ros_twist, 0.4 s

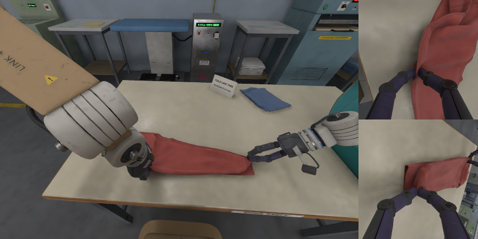R 358 -231 33, 0 71 -71, 0 71 71, 0, tips 0 -8 148, 0 5 146. L 308 114 38, 27 0 -96, 96 0 27, 0, tips 0 6 147, 0 -9 148. Base. Camera 115 3 454, 70 4 -71, 6 -100 0

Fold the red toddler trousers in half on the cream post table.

right_twist: {linear: {x: -0.007, y: -0.014, z: -0.013}, angular: {x: 0.00, y: 0.00, z: 0.00}}
right_gripper: {position: 0.001}
right_thumb: {thumb_x: 0.000, thumb_y: 0.000, thumb_z: 0.000}
right_index: {index_x: 0.000, index_y: 0.000, index_z: 0.000}
left_twist: {linear: {x: -0.017, y: 0.002, z: -0.031}, angular: {x: 0.02, y: -0.16, z: 0.00}}
left_gripper: {position: 0.000}
left_thumb: {thumb_x: 0.000, thumb_y: 0.000, thumb_z: 0.000}
left_index: {index_x: 0.000, index_y: 0.000, index_z: 0.000}
cmd_vel: {linear: {x: 0.000, y: 0.000}, angular: {z: 0.000}}
